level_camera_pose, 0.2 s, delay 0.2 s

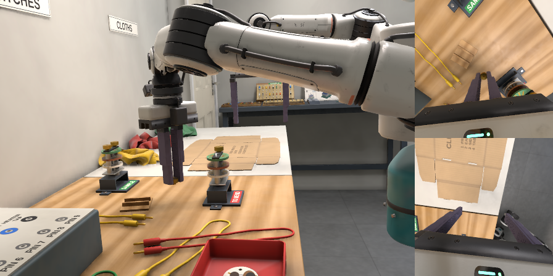R 144 142 1126, 0 100 0, 98 0 -18, 128. L -90 231 862, 0 100 0, 72 0 69, 18. Base. Camera 294, -1 17 99, 100 6 0
R536536531500600500598500482128 L478558465500600500572500569018 B500500500

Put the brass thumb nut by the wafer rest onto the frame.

L483542465500600500492500600000
